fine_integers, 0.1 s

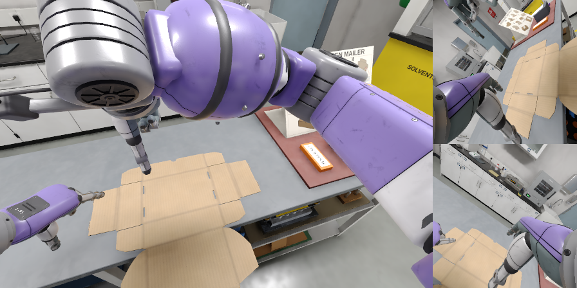R 419 29 310, 0 0 -100, 100 0 0, 72, tips 15 -12 123, 16 105 124, 6 43 75, -10 41 66. L 396 204 157, 26 6 -96, -69 70 -15, 72, tips 15 12 123, 15 -105 124, 6 -44 75, -10 -40 66. Base. Head -17 46. Camera 144 -24 560, 67 -21 -72, -30 -96 0
41906,2903,31043,22222,22200,11,7163,1510,-1230,12298,1562,10547,12382,583,4318,7481,-979,4054,6589,39581,20381,15683,-11132,26502,-703,7192,1516,1227,12300,1514,-10546,12366,579,-4385,7473,-1036,-4030,6603,0,0,0,-3007,8002

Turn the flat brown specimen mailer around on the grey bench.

41902,2910,31032,22228,22208,11,7219,1492,-1201,12307,1552,10560,12398,581,4331,7494,-980,4054,6579,38936,17605,13849,-9287,26783,-782,7215,1504,1199,12308,1548,-10566,12420,600,-4365,7499,-1038,-4030,6594,-4,-24,-1,-2997,8001
